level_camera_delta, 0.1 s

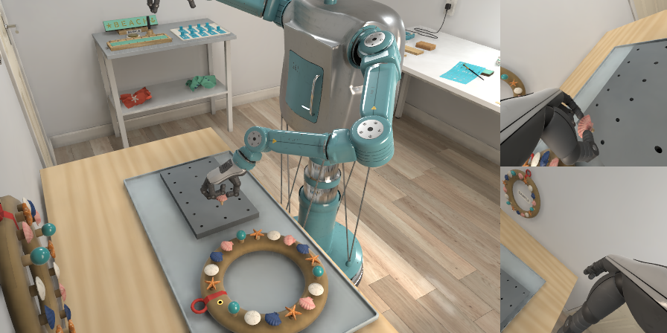R -225 285 1232, 0 100 0, -89 0 -45, 96, tips 15 -12 123, 21 106 124, 4 106 125. L -82 729 882, -2 100 0, 97 2 23, 14, tips 17 -27 106, 18 -68 108, 7 -44 67. Base. Camera 820, 0 57 82, 100 0 0

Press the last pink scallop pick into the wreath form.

R500500500 L502500448499486500486t500496499i500503499m500500500
